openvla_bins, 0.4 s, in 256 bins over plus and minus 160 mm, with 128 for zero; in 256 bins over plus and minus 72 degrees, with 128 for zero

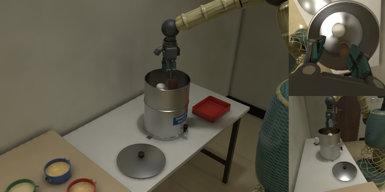R 124 -122 1587, 0 85 52, -19 -51 84, 69. Camera 1093, 1 -85 -52

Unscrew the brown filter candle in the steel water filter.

150 114 167 128 141 136 157
